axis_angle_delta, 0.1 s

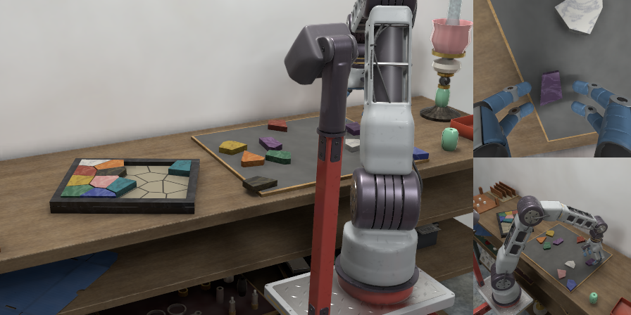R 778 -261 50, 0 0 -100, 24 97 0, 60, tips 19 -38 138, 18 38 139, -18 38 139, -18 -38 139. Camera -587 785 620, 83 -41 -38, -44 -90 1

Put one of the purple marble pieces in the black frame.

position: 0.0 -0.1 -0.4; rotation: -0.30 -0.26 0.92 0.4; thumb: -0.1 0.0 0.0; index: 0.0 0.0 0.0; middle: 0.0 0.0 0.0; ring: 0.0 0.0 0.0
